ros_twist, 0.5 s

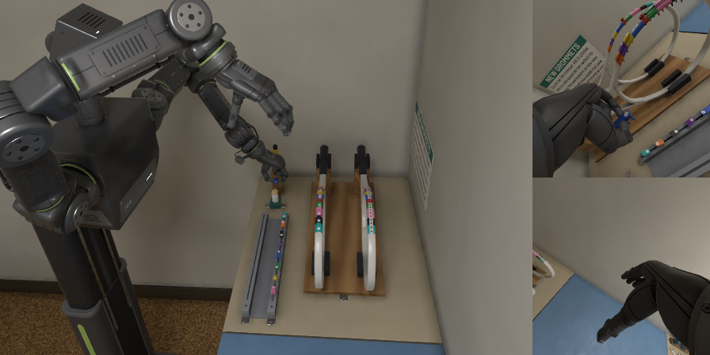R 484 -142 722, 0 0 -100, 100 0 0, 81, tips 13 -10 103, 18 89 104, 3 90 105, -11 90 102, -24 88 86. L 374 379 231, 6 1 -100, -99 -9 -6, 2, tips 15 -28 90, 16 -48 91, 5 -38 53, -8 -35 47, -18 -35 43. Base. Camera 683 -836 1097, -23 80 -56, 97 22 -8

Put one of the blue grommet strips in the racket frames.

right_twist: {linear: {x: 0.001, y: 0.000, z: 0.000}, angular: {x: 0.00, y: 0.00, z: 0.00}}
right_gripper: {position: 0.081}
right_thumb: {thumb_x: 0.000, thumb_y: 0.000, thumb_z: 0.000}
right_index: {index_x: 0.000, index_y: 0.000, index_z: 0.000}
right_middle: {middle_x: 0.000, middle_y: 0.000, middle_z: 0.000}
right_ring: {ring_x: 0.000, ring_y: 0.000, ring_z: 0.000}
right_little: {little_x: 0.000, little_y: 0.000, little_z: 0.000}
left_twist: {linear: {x: 0.161, y: -0.132, z: 0.127}, angular: {x: 0.00, y: 0.00, z: 0.00}}
left_gripper: {position: 0.000}
left_thumb: {thumb_x: 0.000, thumb_y: 0.000, thumb_z: 0.000}
left_index: {index_x: 0.000, index_y: 0.000, index_z: 0.000}
left_middle: {middle_x: 0.000, middle_y: 0.000, middle_z: 0.000}
left_ring: {ring_x: 0.000, ring_y: 0.000, ring_z: 0.000}
left_little: {little_x: 0.000, little_y: 0.000, little_z: 0.000}
cmd_vel: {linear: {x: 0.000, y: 0.000}, angular: {z: 0.000}}
